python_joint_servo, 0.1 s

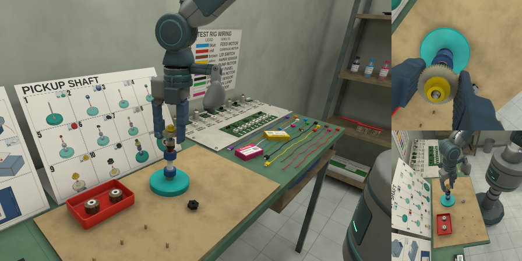R joints -13 40 92 0 50 -90, 602 129 958, -4 -1 -100, -97 -23 4, 38. Torso joints 221. Base. Camera 283 630 1248, 43 -80 -41, -87 -50 6
arm.servo_j([-0.221, 0.699, 1.614, 0.000, 0.868, -1.578])
arm.gripper.move(0.038)
torso.move(0.221)
base.move(0.000, 0.000, 0.000)

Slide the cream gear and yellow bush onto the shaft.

arm.servo_j([-0.223, 0.717, 1.616, -0.004, 0.852, -1.573])
arm.gripper.move(0.034)
